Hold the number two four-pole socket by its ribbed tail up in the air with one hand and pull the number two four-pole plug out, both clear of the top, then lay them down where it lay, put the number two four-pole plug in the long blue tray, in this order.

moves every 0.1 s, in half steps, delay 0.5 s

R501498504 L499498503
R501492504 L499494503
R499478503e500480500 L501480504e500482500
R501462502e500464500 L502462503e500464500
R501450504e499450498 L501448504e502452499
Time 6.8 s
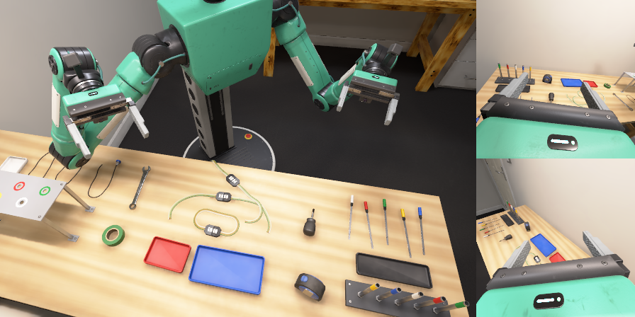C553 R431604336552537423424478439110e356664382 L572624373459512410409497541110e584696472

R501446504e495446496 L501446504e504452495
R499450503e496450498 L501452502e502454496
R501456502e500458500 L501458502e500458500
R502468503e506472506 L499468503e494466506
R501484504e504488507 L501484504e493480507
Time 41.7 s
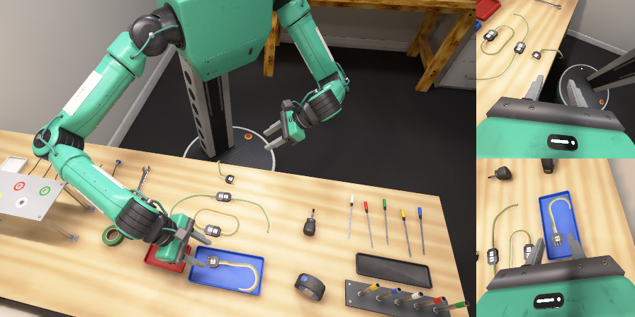C553 R466676301559580486477500403048e365641369 L513668390428570500500500600051e584676465

hold
hold
hold
hold
hold
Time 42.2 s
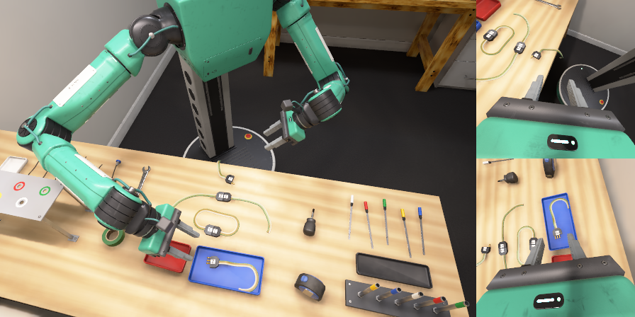C553 R461668302559580486477500403048e359633370 L513669390428570500499500600051e584676465

hold
hold
hold
hold
hold
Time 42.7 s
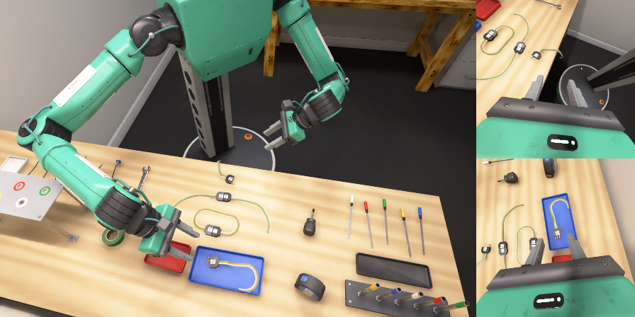C553 R461668302559580486477500403048e359633370 L513669390428570500499500600051e584676465

hold
hold
hold
hold
hold
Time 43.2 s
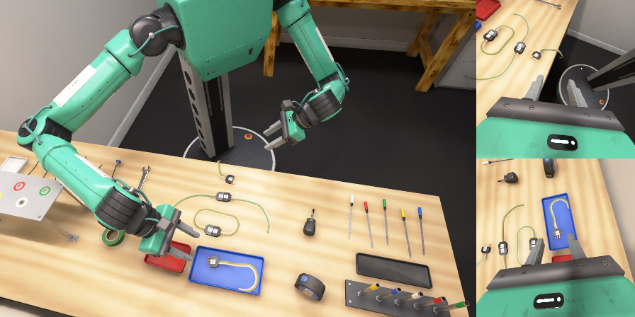C553 R461668302559580486477500403048e359633370 L513669390428570500499500600051e584676465

done
